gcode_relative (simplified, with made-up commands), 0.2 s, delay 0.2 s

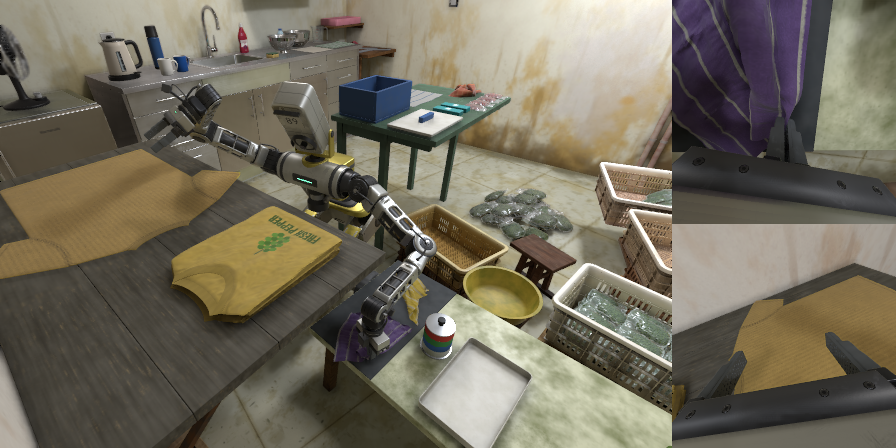R 515 -226 640, 81 -35 -46, -39 -92 1, 110. L 395 467 27, 0 0 -100, 42 91 0, 2. Base. Camera 1018 773 1003, -68 -47 -56, -56 83 -2

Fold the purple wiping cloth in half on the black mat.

T2 G91 G1 X4.2 Y10.6 Z-0.2 A-0.1 B0.0 C6.8 S0.0
